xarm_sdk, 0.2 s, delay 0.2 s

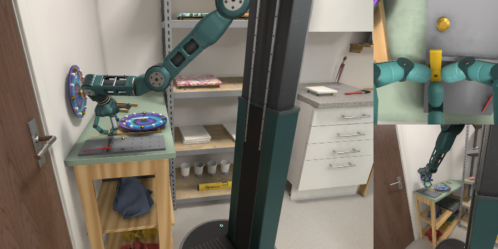R 456 -324 899, 0 1 -100, 69 72 1, 12, tips 0 -15 137, 13 8 137, -11 6 136. Base. Camera 582 684 1330, -41 -83 -38, -89 45 0
arm.set_servo_cartesian([456.4, -324.2, 899.0, 179.4, -0.2, 136.3])
arm.set_gripper_position(70)
arm.move_thumb(0.0, -15.0, 136.9)
arm.move_index(13.3, 7.7, 136.7)
arm.move_middle(-11.1, 6.4, 136.0)
base.move(0.0, 0.0, 0.0)

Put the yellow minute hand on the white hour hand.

arm.set_servo_cartesian([362.3, -377.2, 923.6, 178.4, 2.3, 136.2])
arm.set_gripper_position(0)
arm.move_thumb(0.0, -12.6, 135.7)
arm.move_index(9.5, 5.8, 134.5)
arm.move_middle(-10.0, 5.4, 134.4)
